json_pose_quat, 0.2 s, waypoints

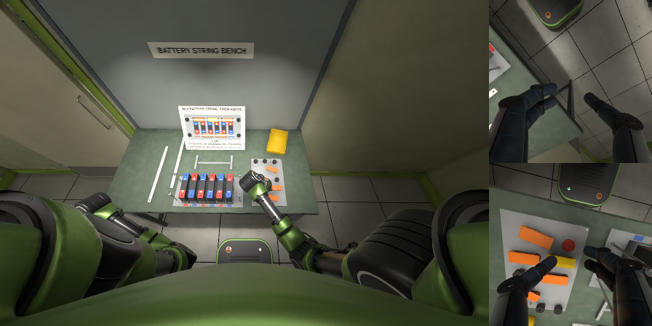R 402 -86 968, 2 3 -100, -29 96 2, 40, tips 0 -29 145, 12 28 146, -12 28 147. L 198 562 1051, 0 0 -100, -76 64 -1, 40, tips 0 29 146, 12 -28 147, -12 -28 147. Base. Head 0 60. Camera 100 2 1834, 50 0 -87, 0 -100 0
{"right": {"position": [0.402, -0.086, 0.968], "rotation": [0.011, -0.145, 0.989, 0.011], "gripper": 0.040, "thumb": [0.000, -0.029, 0.145], "index": [0.012, 0.028, 0.146], "middle": [-0.012, 0.028, 0.147]}, "left": {"position": [0.198, 0.562, 1.051], "rotation": [0.001, -0.421, 0.907, -0.003], "gripper": 0.040, "thumb": [0.000, 0.029, 0.146], "index": [0.012, -0.028, 0.147], "middle": [-0.012, -0.028, 0.147]}, "base": [0.000, 0.000, 0.000], "head": [-0.001, 1.048]}

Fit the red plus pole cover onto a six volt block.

{"right": {"position": [0.412, -0.086, 0.939], "rotation": [0.003, -0.244, 0.970, 0.000]}, "left": {"position": [0.197, 0.561, 1.052]}, "head": [-0.002, 1.046]}
